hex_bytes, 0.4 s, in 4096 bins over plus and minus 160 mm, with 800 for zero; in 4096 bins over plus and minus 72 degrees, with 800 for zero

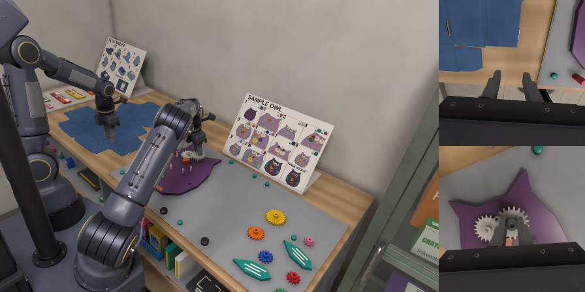R -41 721 1052, 17 98 12, 55 0 -83, 18. L -416 687 1071, 0 100 0, 74 0 -67, 38. Base. Camera 799, 4 55 84, 100 -7 0

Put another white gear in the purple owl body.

80281381F7FA7FC7FEFFF800800800800800800A6A800800800
